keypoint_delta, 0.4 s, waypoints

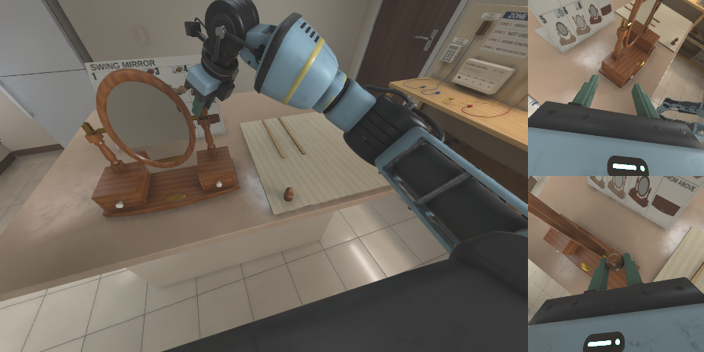R -158 215 445, -52 81 27, 46 0 89, 27. L -553 209 228, 58 58 58, 71 -1 -70, 60. Base. Camera 449, 0 72 69, 100 0 0

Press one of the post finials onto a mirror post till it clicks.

R500508500505499509494499490 L500500500 B500500500
